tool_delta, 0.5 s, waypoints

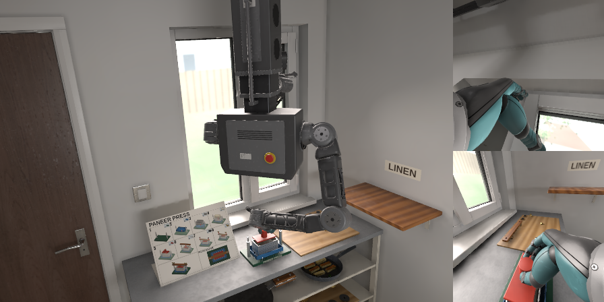R 135 849 1399, -23 84 49, 91 0 42, 25, tips 15 26 124, 24 65 126, 6 65 125, -10 42 56. L 219 12 1747, -11 -13 98, 48 86 17, 96, tips 15 12 123, 21 -106 124, 4 -106 125, -13 -107 122. Base. Camera 982, -2 28 96, 100 7 0

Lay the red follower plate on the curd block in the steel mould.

R488501511500496499485t502521494i498489496m500492497r500499500 B500500500
